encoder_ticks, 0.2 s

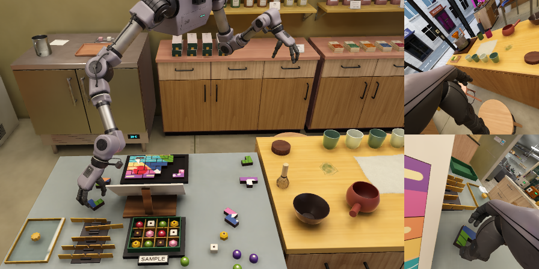R joints -31 50 64 14 -45 108, 142 -766 40, 0 0 -100, -13 -99 0, 55, tips 15 11 124, 24 82 125, 5 82 126, -11 40 66, -27 38 59. L joints -1 22 137 17 -97 16, 419 321 311, 0 0 -100, -100 0 0, 96, tips 15 12 123, 26 -105 124, 5 -106 125, -16 -106 122, -40 -102 103. Torso joints 607. Base. Camera 995 -1250 953, -47 67 -57, 82 57 -1
1696,2619,2781,2211,1536,3281,55,15,11,124,24,82,125,5,82,126,-11,40,66,-27,38,59,2039,2293,3605,2238,945,2227,96,15,12,123,26,-105,124,5,-106,125,-16,-106,122,-40,-102,103,607,0,0,2048

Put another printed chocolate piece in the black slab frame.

1708,2611,2770,2206,1538,3273,56,15,11,124,24,82,125,5,82,126,-11,40,66,-27,38,59,2039,2294,3605,2239,945,2227,96,15,12,123,26,-105,124,5,-106,125,-16,-106,122,-40,-102,103,607,0,0,2048
